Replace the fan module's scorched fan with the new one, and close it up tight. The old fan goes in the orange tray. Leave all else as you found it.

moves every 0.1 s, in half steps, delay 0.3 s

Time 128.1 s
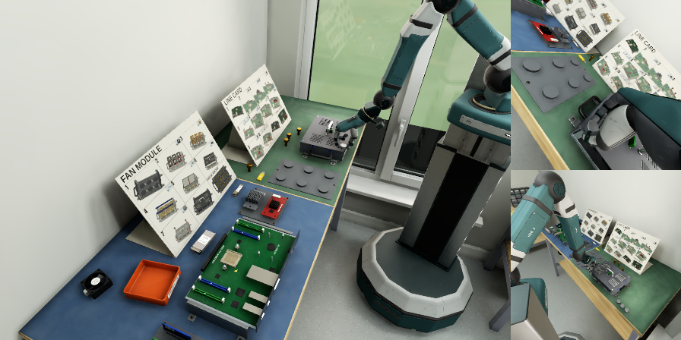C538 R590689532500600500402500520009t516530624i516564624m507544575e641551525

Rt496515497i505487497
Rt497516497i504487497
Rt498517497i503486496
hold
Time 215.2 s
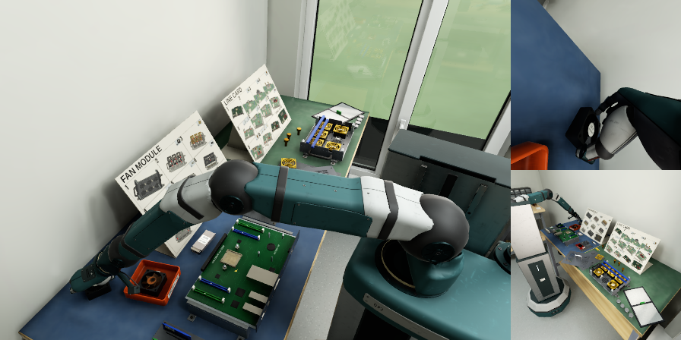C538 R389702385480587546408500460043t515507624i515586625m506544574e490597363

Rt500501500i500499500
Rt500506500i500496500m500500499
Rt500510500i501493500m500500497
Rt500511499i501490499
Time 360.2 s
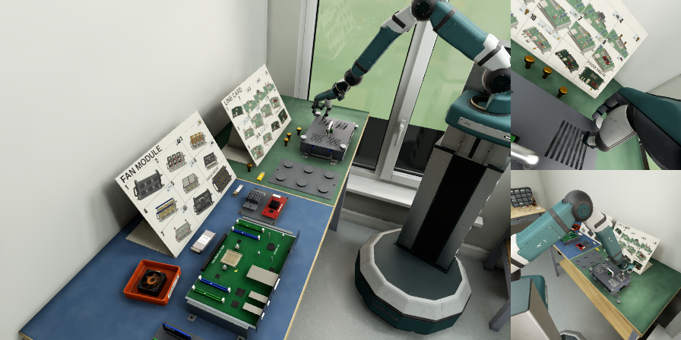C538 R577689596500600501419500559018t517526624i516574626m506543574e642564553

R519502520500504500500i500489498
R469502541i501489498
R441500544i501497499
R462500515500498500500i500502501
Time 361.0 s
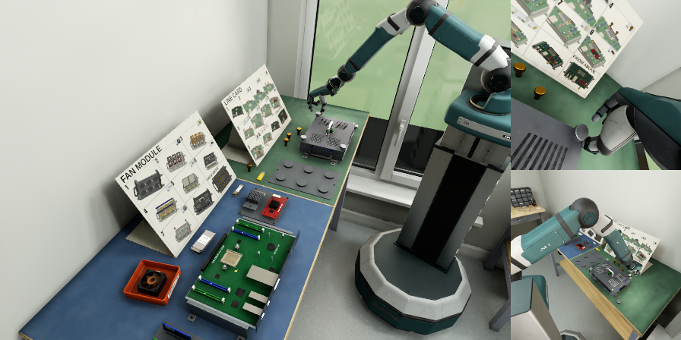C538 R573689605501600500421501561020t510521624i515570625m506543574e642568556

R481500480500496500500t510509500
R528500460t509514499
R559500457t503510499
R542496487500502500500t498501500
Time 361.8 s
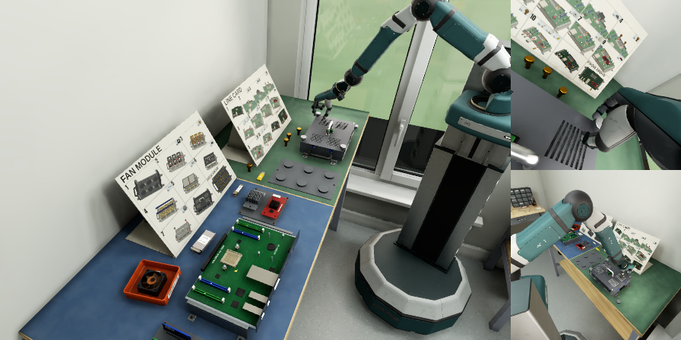C538 R577689596500600501419500559018t517525624i516574626m506543574e642564553

R521502521500504500500i500490499
R469502541i501489499
R441500544i501496500
R461500512500498500500i500501500
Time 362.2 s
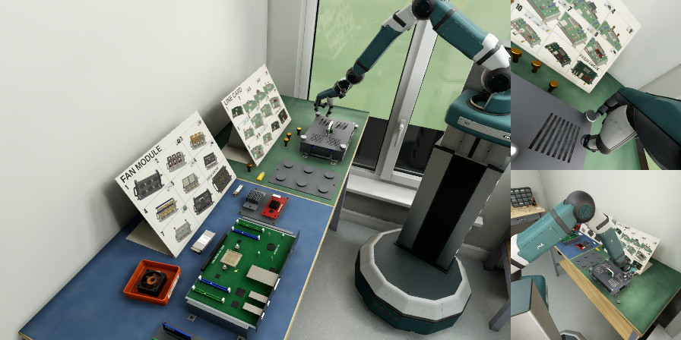C538 R581689602500600500422500563019t515523624i514571625m506543574e644563556

R492498480500496500500i500503500
R512498466t504502500
R514498471500498500500t506502500
R507500486t504502500
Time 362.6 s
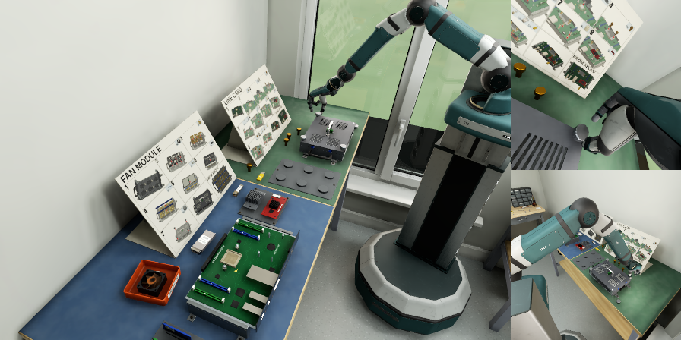C538 R574689605500600500421501562019t510522624i515569625m506543574e642568556

Rt501501500
hold
Rt499500500
R503500488500498500500
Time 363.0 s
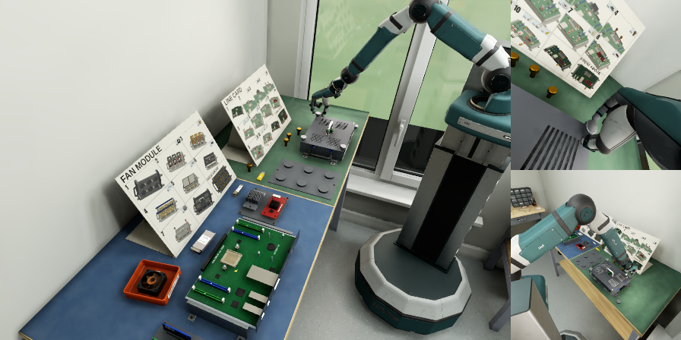C538 R575689601500600500421500561018t516524624i515570625m506543574e642566555

R513500464500496500500
R516498459500496500500
R511500487
R508502515500502500500i501492499
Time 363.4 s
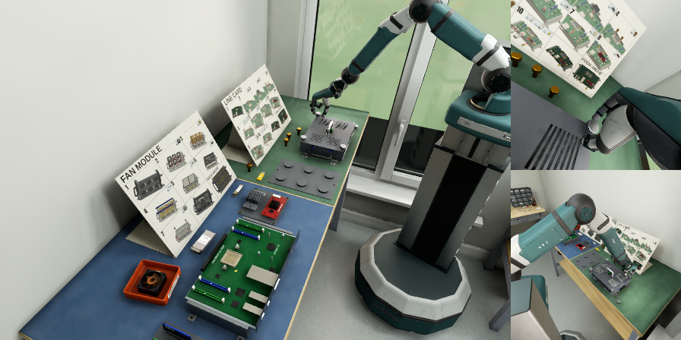C538 R576689598500600500420500560020t515524624i515574625m506543574e642564553

R514502527500506500500i500491499
R524500525498506499500i499491499
R532500516498506499500i499489499
R520502519500506500500i500487499
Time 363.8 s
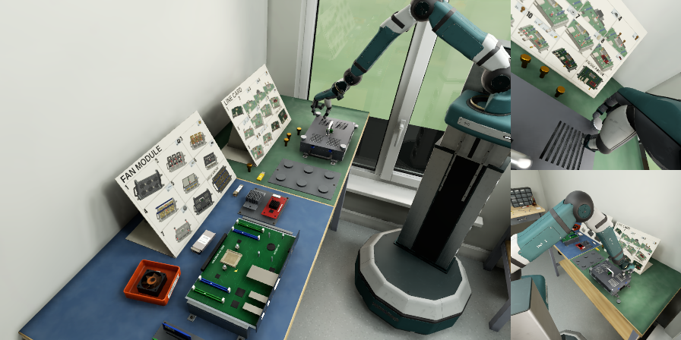C538 R577689598500600501420500560021t515524624i516576626m506543574e643564554

R474502541i501486498
R442500545500500500500
R462500515500496500500i500502500
R488500483500496500500i500506501
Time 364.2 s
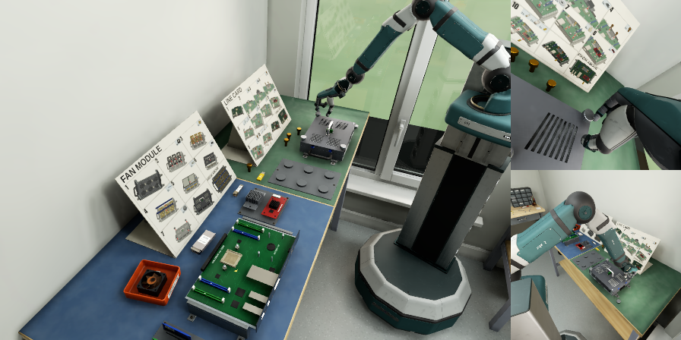C538 R578689604500600500422500563016t515524624i515566625m506543574e643566556

R492498471500496500500t504503500i500506501
R483498476500496500500t507502500
R471500486502496501500t510504500
R482500482502496501500t511509500
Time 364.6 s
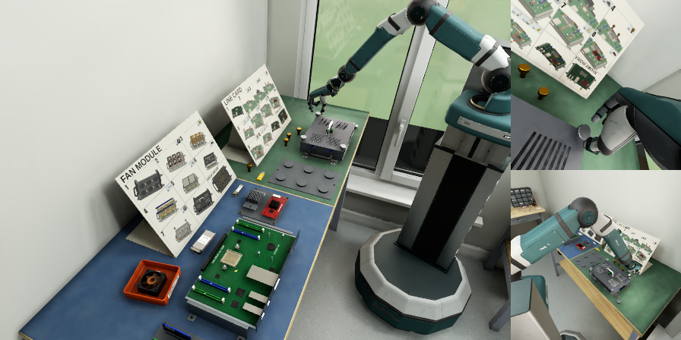C538 R573689604501600500420501561021t508520624i515568625m506543574e641568556

R528498460t508513499
R559500456t503510499
R542498487500504500500t498501500
R514500518t496498500
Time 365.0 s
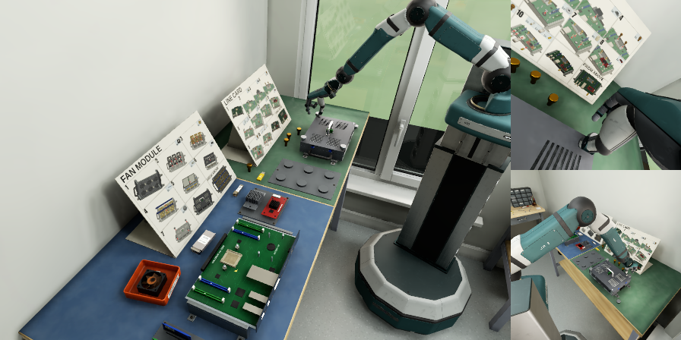C538 R572689598501600500419500558018t519523624i515570625m506543574e641566553

R510502529498506499500
R524500529498508499500
R537500520500506500500t499499500i498494499
R521502521500504500500i499490499
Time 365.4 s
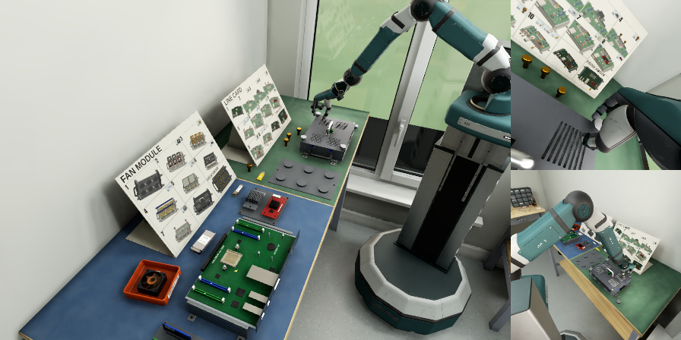C538 R577689598500600500420500560020t516524624i517575626m506543574e643564553

R472502540i500489499
R441500544i500495499
R460500514500498500500i500501500
R488498483500496500500
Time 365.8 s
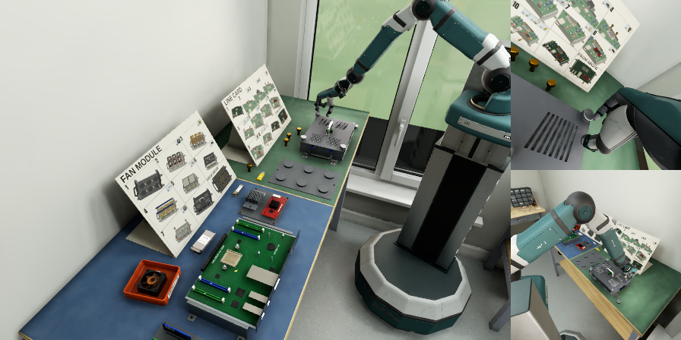C538 R578689604500600500422500563018t515523624i515569625m506543574e643566556

R493498472502496501500t504503500
R483498476502496501500t507503500i500501500
R469498485500496500500t508505500
R483500481500496500500t510509500
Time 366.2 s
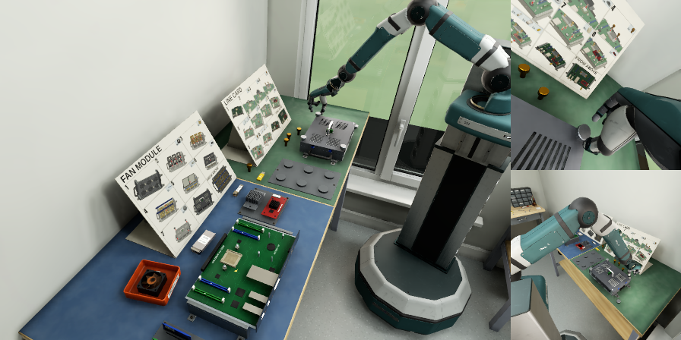C538 R573689604500600500420500561022t509520624i515569625m506543574e641568556

R528500460t507514499
R559500457t503510499
R542496487500502500500t498501500
R514500518500504500500t497497500
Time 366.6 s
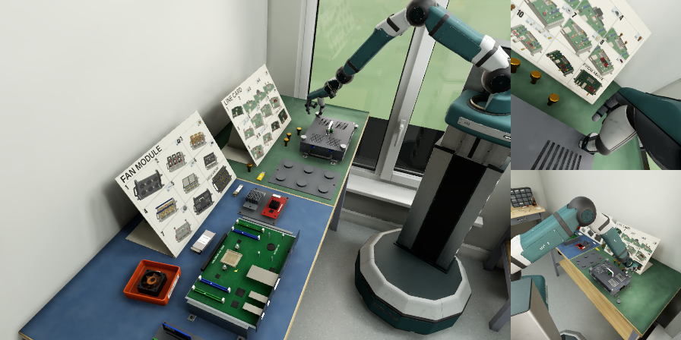C538 R572689598501600500419500558018t518524625i515570625m506543574e641566553

R510502529498506499500
R524500527498508499500t498498500i498495499
R537500520
R521500521500506500500i500490499
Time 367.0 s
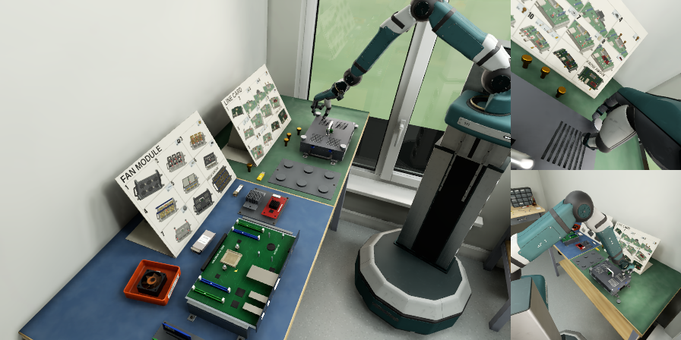C538 R577689598500600500420500560020t516524624i516575626m506543574e643564553

R470502539i501489499
R441502544500500500500i501496500
R462502515501496498500i500501500
R488498483500496500500
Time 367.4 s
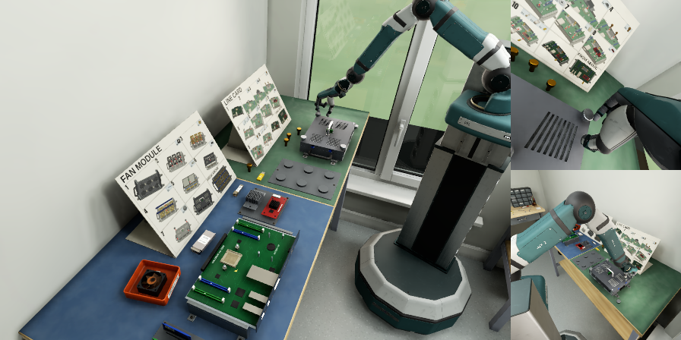C538 R578689604500600500422500563018t515523624i515569625m506543574e643566556

R492496471502496501500i500502500
R482498478502496501500t507503500
R469498485500496500500t508505500
R483498481500496500500t510509500
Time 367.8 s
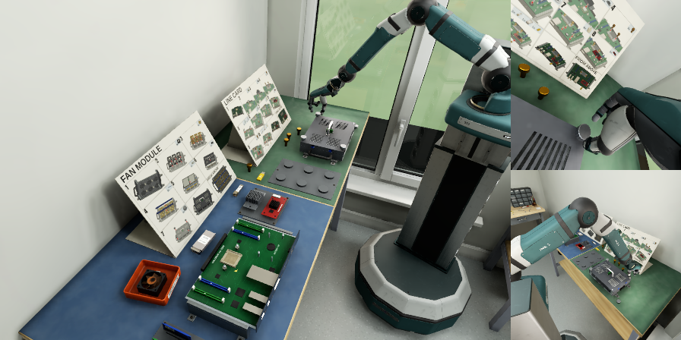C538 R573689604500600500420500561022t509520624i515569625m506543574e641568556

R528498460t509514499
R559500457t504511498
R540498486500502500500t499501499
R514500518500504500500t496497500
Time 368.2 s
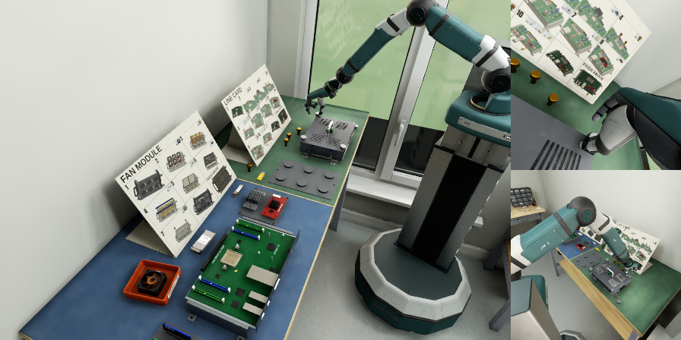C538 R572689598501600500419500558018t518523625i515570625m506543574e641566553

R513502528498506499500t496496501
R524502527498508499500i498496500
R538500523500508500500
R524502527i498490499
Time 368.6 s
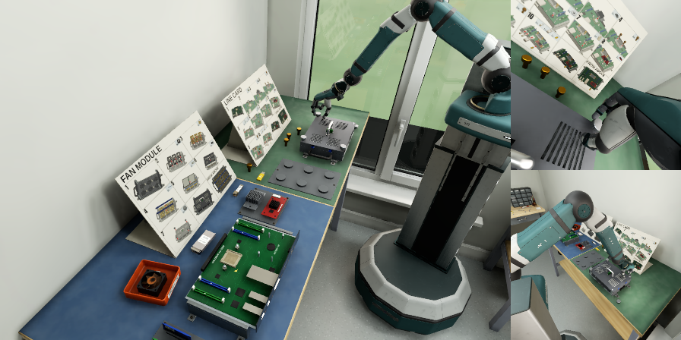C538 R577689597500600500420500560020t516524624i517574626m506543574e643564553

R475502543i500487498
R441500544i500495499
R461500512498498499500i500501500
R488498483500496500500
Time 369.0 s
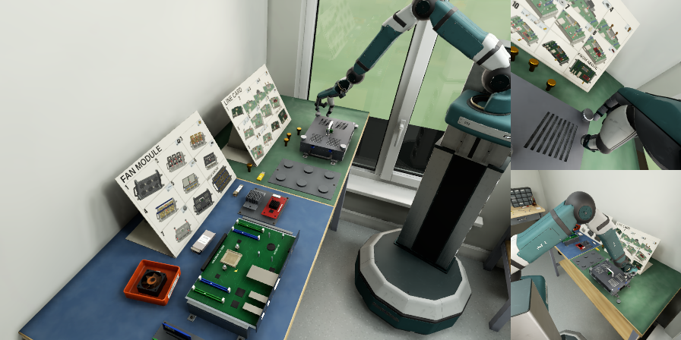C538 R578689605500600501422500563018t515523624i515569625m506543574e643566556

R492498471502496501500
R481500475500496500500t506502500i500501500
R471500482500496500500t511502500
R481498484t518504501i500501500
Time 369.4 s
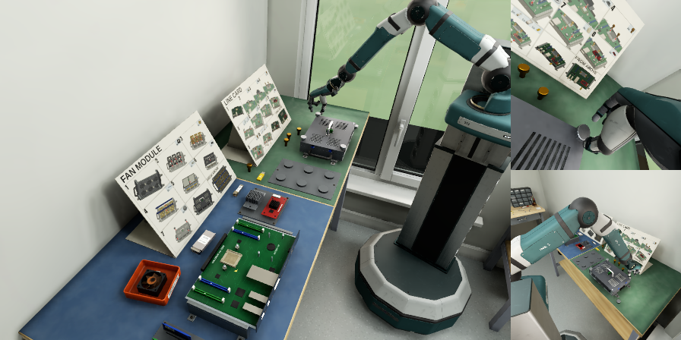C538 R573689604500600500420500561019t506522624i515569625m506543574e641568556

R516498486t522508501
R538498490500506500500t519507501i500496500
R530500501t505503500
R514500507t498498500i500495500
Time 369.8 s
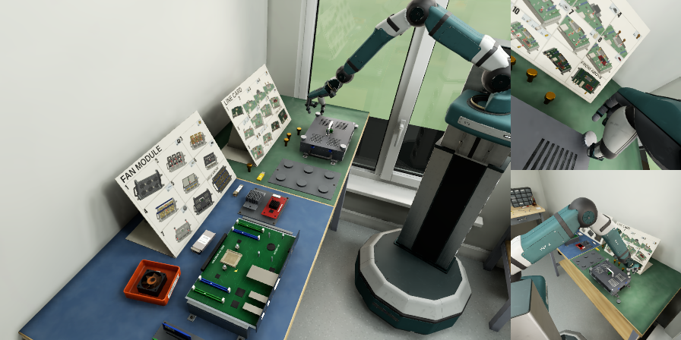C538 R572689601501600500419500559024t511517625i515570625m506543574e641567554

Ri500495500
R502500501i500495500
R502500501t499501500i500499500
Rt500505499i501495498m500500499
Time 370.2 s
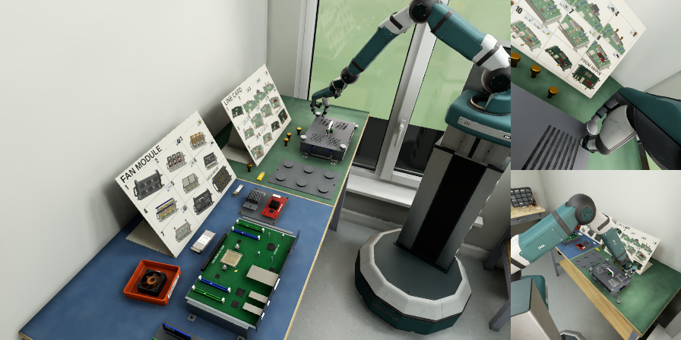C538 R575689601501600500420500560019t516521624i515566625m506543574e642566555

Rt500510498i501491497m500500497
R501500498t501513498i502488496
Rm500500497
Rt501508499i502488497m500500497
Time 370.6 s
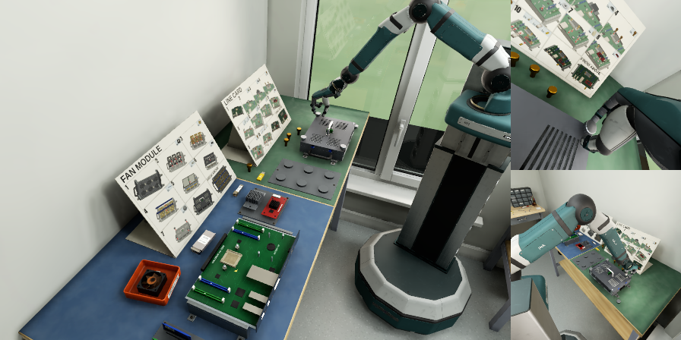C538 R575689601501600500420500560014t516525623i515564625m506544573e642566555

Rm500500497
Rt500507498m500500497
Rm500500497
Rm500500497
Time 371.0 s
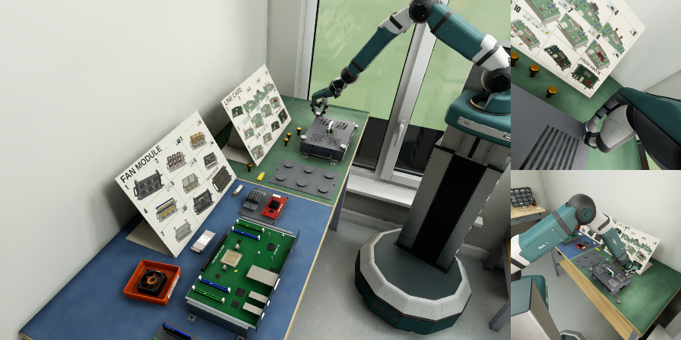C538 R575689601501600500420500561010t516529623i516563625m506544570e642566555

Rm500500497
hold
Rt501509497i501491497m500500502
Rt500497500i500503500m500500504
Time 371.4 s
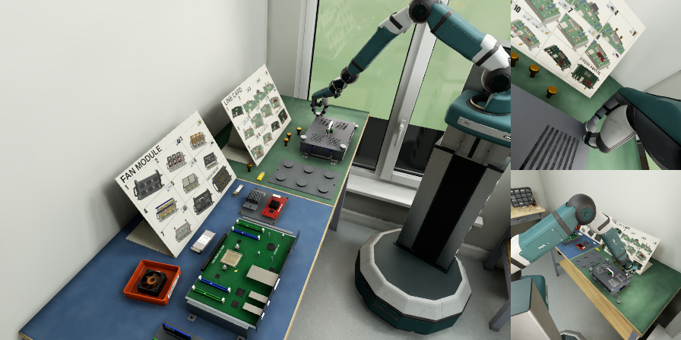C538 R575689601501600500420500561010t516529623i516563625m506544565e642566555

Rt499495500i501505500m500500504
Rt494496500i505503500m500500503
Rt489500500i511499500m500500503
Rt486505500i514494500
Rt489508500i511492500
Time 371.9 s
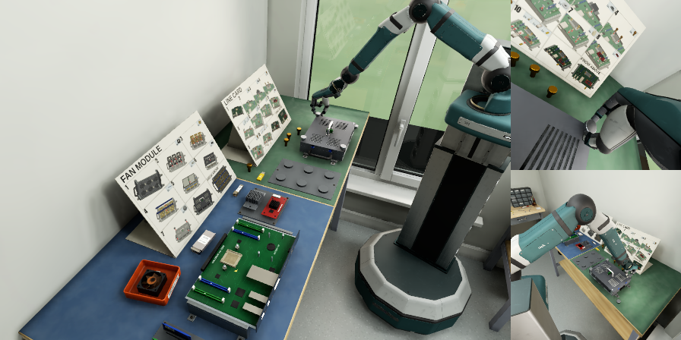C538 R576689601501600500420501561014t515526623i516567625m506544569e642566555

Rt496509500i503491499m500500501
Rt505512499i496488497m500500501
Rt510513498i492486496
Rt512508499i493489496m500500501
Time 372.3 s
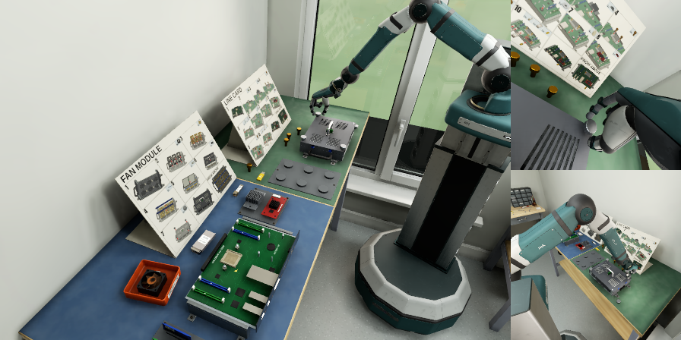C538 R576689601501600500420501561007t501531623i531561625m506544571e642566555

hold
R500500500i493490496
Rt512507498m500501501
Rt514508497i493489495
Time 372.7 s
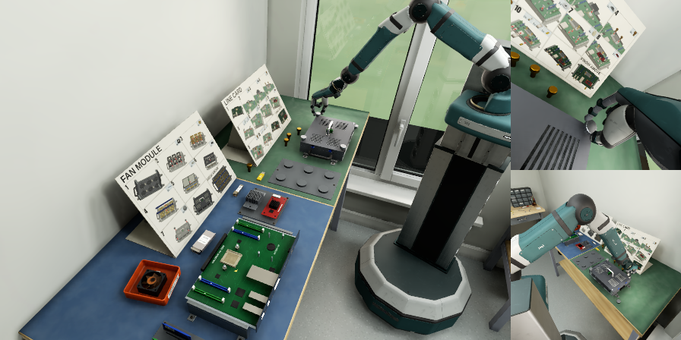C538 R575689601501600500420500560000t503536623i529558625m506544573e642566555

Rt515509497i493489495
Rt516510496i493489495
Rt516511496
Rt516512496
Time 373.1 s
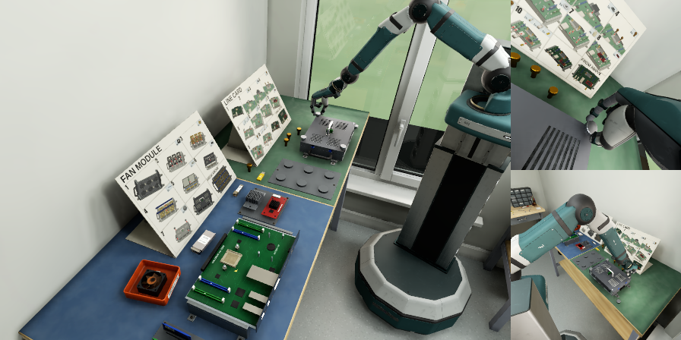C538 R575689601501600500420500560004t503533622i524560626m506544574e642566555

Rt512497501i496502500
Rt512494501i497505500
Rt511493501i497505500
Rt500496500i502503500
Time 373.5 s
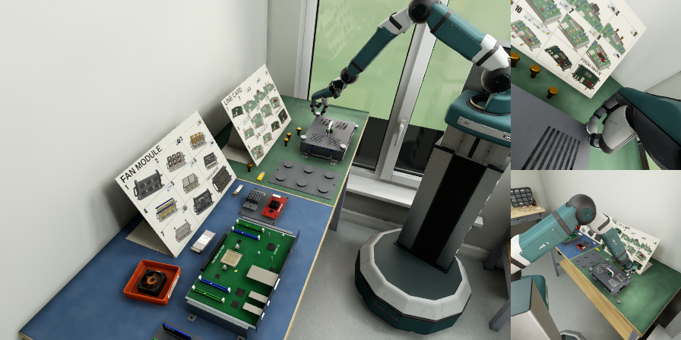C538 R575689601501600500420500560007t506531622i518562625m506544574e642566555

Rt491499500i509500500
Rt485504500i514496500
Rt485508500i514493500
Rt492509500i507492499
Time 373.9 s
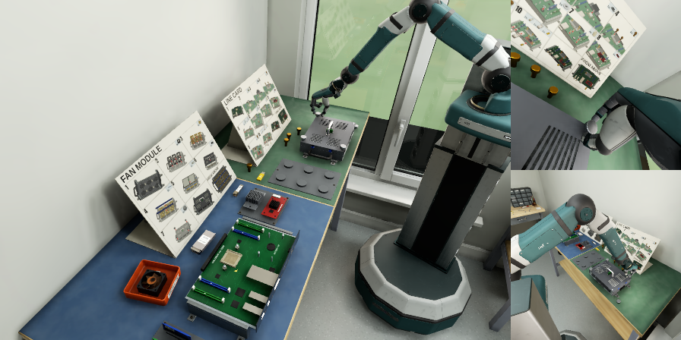C538 R575689601501600500420501560017t515524623i516567626m506544574e642566555

Rt502511499i499489498
Rt509513498i493486496
Rt511513498i493486496
Rt511507499i494490496
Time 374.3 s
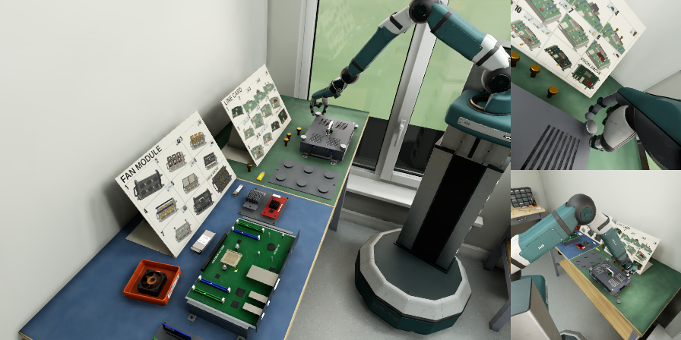C538 R575689601501600500420501560005t500532623i531560625m506544574e642566555

Ri494490496
Rt512507498i493490496
Rt513508497i493490495
Rt514509497i493490495
Rt515509497i493489495
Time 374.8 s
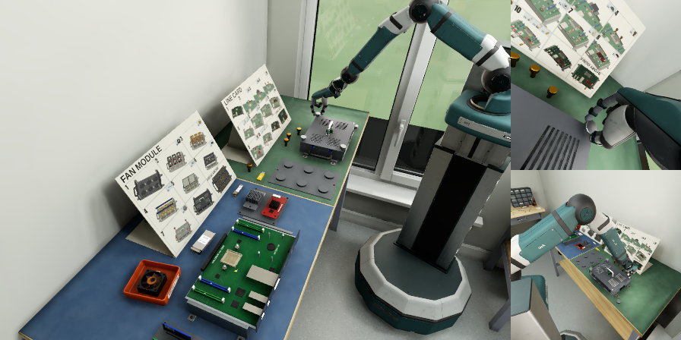C538 R575689601501600500420500560002t503535623i527558625m506544574e642566555

Rt517510497i494489496
Ri495488496
hold
Rt513507498i498492497
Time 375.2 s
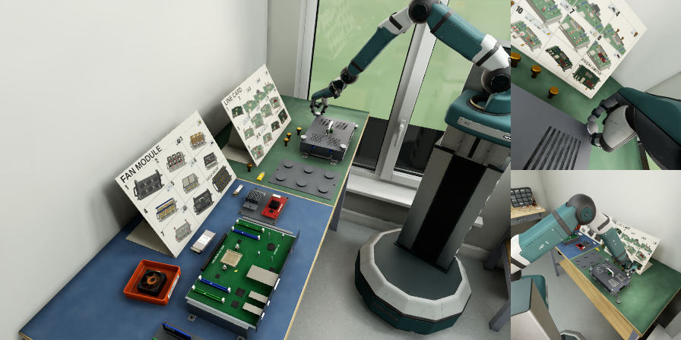C538 R575689600501600500420500560005t503532622i520561625m506544574e642566554

Rt512499500i498501499
Rt512494501i498506500
hold
Rt502496500
